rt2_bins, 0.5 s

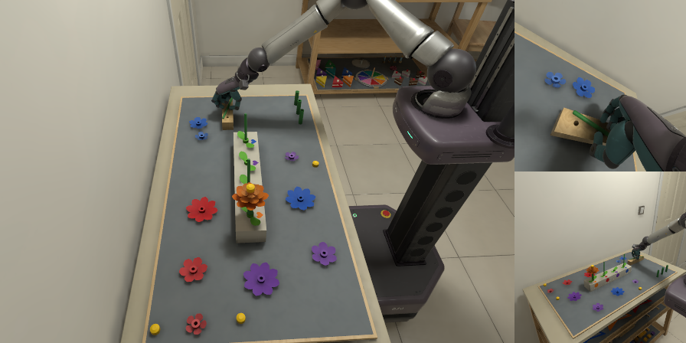R 674 -263 43, 0 0 -100, 96 -27 0, 9, tips 18 30 106, 18 64 108, 6 43 74, -10 40 66, -21 39 60. Base. Camera 646 812 819, -6 -69 -72, -100 6 2

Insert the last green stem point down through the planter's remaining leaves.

0 128 128 126 128 128 129 233 128 129 128 128 127 129 128 128 128 128 128 128 128 128 128 128 128 128
